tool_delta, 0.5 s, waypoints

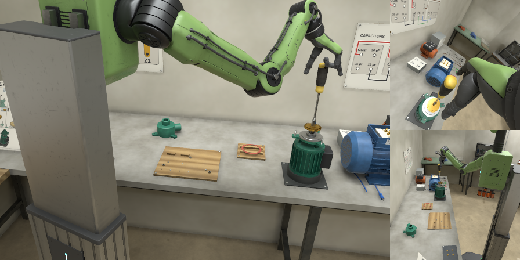R 444 349 1124, 0 100 6, 99 0 -10, 69, tips 15 -10 123, 16 103 125, 6 43 76, -10 40 66. Base. Camera 767, 1 46 89, 100 -2 0

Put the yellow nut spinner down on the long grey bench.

R509500500500495487478t500516501i499485501m500500499r500500500 B500500500
